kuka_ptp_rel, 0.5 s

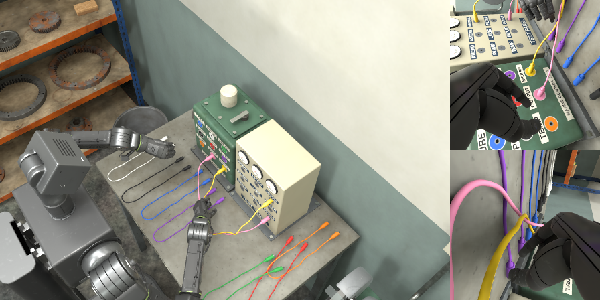R joints 13 28 -43 109 30 -36 -66, 489 -29 22, 80 6 -60, -7 100 0, 9, tips 13 24 105, 13 55 105, 6 37 62, -8 34 55, -18 34 49. L joints 7 54 -21 136 33 -54 -35, 469 198 157, 71 23 -67, -30 95 0, 9, tips 12 -24 104, 13 -55 105, 5 -37 63, -8 -34 56, -18 -32 50. Torso joints 791. Base. Camera 74 -689 1464, 35 47 -81, 80 -60 -1

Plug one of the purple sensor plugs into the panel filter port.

R: PTP_REL {A1 2.53, A2 -1.93, A3 -0.86, A4 -3.13, A5 0.60, A6 0.07, A7 -0.42}
R: GRIP(9.2)
L: PTP_REL {A1 -0.06, A2 0.00, A3 0.03, A4 0.16, A5 -0.10, A6 -0.09, A7 0.08}
L: GRIP(8.9)
